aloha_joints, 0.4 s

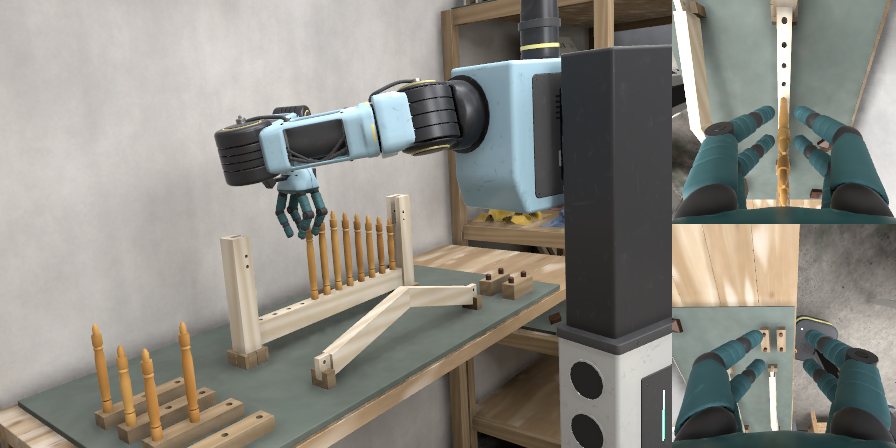R joints 88 88 -74 121 -83 102 19, 372 -370 312, 0 0 -100, -97 -26 0, 43, tips 19 -30 131, 19 30 131, -19 30 131, -19 -30 131. L joints 77 58 -73 106 -95 97 62, 467 252 242, 0 0 -100, 97 26 0, 19, tips 19 18 131, 19 -17 131, -19 -18 131, -19 19 131. Torso joints 749. Base. Camera -686 858 485, 84 -50 -18, -52 -85 -8
[1.342, 1.007, -1.278, 1.850, -1.666, 1.695, 1.077, 0.17, 0.019, 0.018, 0.131, 0.019, -0.017, 0.131, -0.019, -0.018, 0.131, -0.019, 0.019, 0.131, 1.544, 1.537, -1.290, 2.106, -1.443, 1.789, 0.323, 0.39, 0.019, -0.030, 0.131, 0.019, 0.030, 0.131, -0.019, 0.030, 0.131, -0.019, -0.030, 0.131, 0.749, 0.000, 0.000, 0.000]

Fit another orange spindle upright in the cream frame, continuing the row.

[1.382, 1.232, -1.194, 1.978, -1.554, 1.774, 0.993, 0.22, 0.019, 0.020, 0.132, 0.019, -0.020, 0.132, -0.019, -0.021, 0.131, -0.019, 0.020, 0.131, 1.544, 1.538, -1.290, 2.108, -1.442, 1.789, 0.324, 0.39, 0.019, -0.030, 0.131, 0.019, 0.030, 0.131, -0.019, 0.030, 0.131, -0.019, -0.030, 0.131, 0.749, 0.000, 0.000, 0.000]
